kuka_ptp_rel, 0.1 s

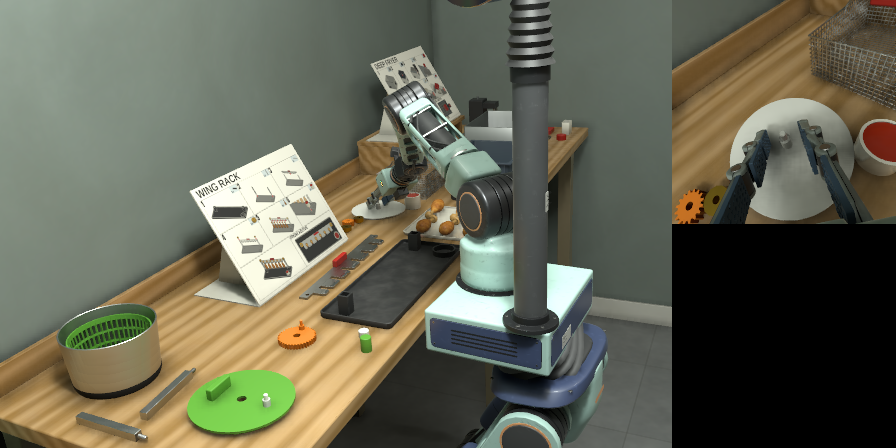R joints 34 65 -26 71 111 27 78, 620 -581 35, 67 -42 -62, -53 -85 0, 40. Torso joints 341. Base. Camera -429 1170 714, 53 -77 -34, -84 -54 -9

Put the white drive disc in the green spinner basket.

GRIP(0.0)
